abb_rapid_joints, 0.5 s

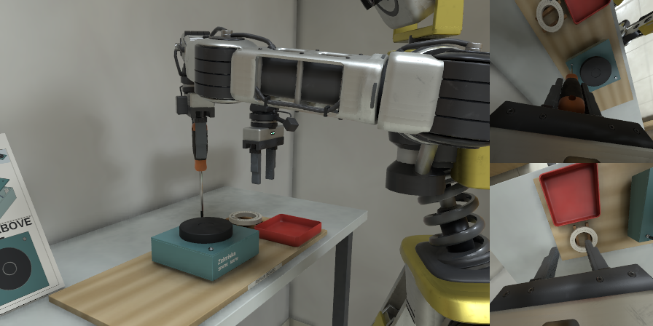R joints 105 80 -107 134 -90 87 -100, 308 -295 134, 0 0 -100, 46 89 0, 51. L joints 96 -17 -81 55 91 -100 94, 429 -151 218, -1 0 -100, -37 93 0, 33. Torso joints 412. Base. Camera 220 721 368, 13 -97 -19, -99 -13 0
T_ROB_R: MoveAbsJ [104.9,80.3,-106.6,133.6,-89.6,86.8,-100.0], vmax, fine, tool0;
T_ROB_R: g_MoveTo 50.5;
T_ROB_L: MoveAbsJ [96.1,-17.4,-80.6,54.7,90.9,-99.6,94.3], vmax, fine, tool0;
T_ROB_L: g_MoveTo 32.9;
Set_torso [412.4];
Set_base [0.0,0.0,0.0];

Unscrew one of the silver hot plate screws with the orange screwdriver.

T_ROB_R: MoveAbsJ [104.7,80.3,-106.7,133.6,-89.8,86.6,-100.0], vmax, fine, tool0;
T_ROB_L: MoveAbsJ [96.2,-17.8,-80.8,54.4,91.0,-99.5,28.8], vmax, fine, tool0;
T_ROB_L: g_MoveTo 23.0;
